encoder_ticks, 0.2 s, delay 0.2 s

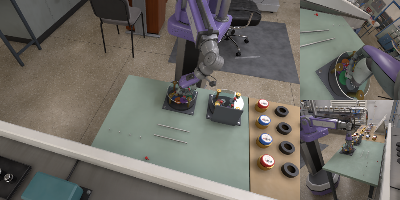R joints -37 81 10 -37 -84 96, 514 214 83, 0 0 -100, 59 -81 0, 0, tips 18 40 104, 20 53 103, 7 36 87, -8 31 78, -18 32 70. Torso joints 706. Base. Camera 1149 443 852, -52 -37 -77, -54 84 -4
1624,2975,10,1624,1094,3146,0,18,40,104,20,53,103,7,36,87,-8,31,78,-18,32,70,706,0,0,2048

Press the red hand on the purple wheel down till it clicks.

1624,2962,12,1623,1104,3154,0,18,43,101,21,49,100,7,34,83,-8,30,74,-16,31,66,706,0,0,2048
